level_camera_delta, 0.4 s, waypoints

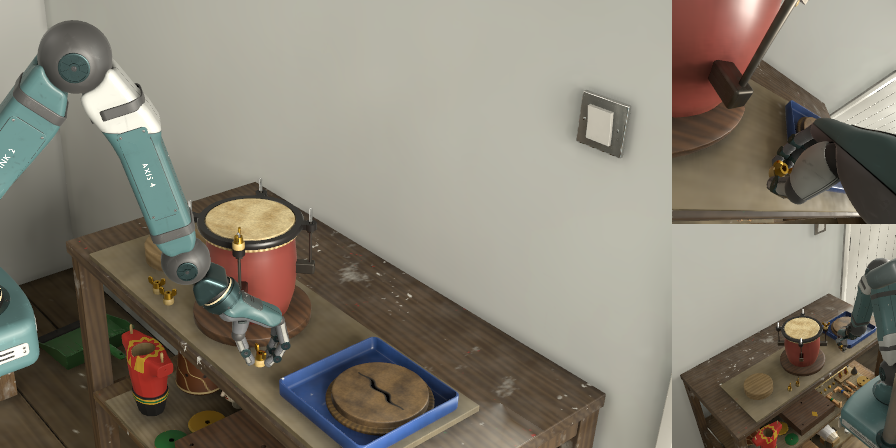R -109 973 1346, 0 100 0, 98 0 20, 13, tips 15 32 124, 24 60 125, 6 60 125. Base. Camera 1029, 1 47 88, 100 -2 0

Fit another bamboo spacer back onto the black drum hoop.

R500359500500500500487t501509498i499496499m500496499 B500500500
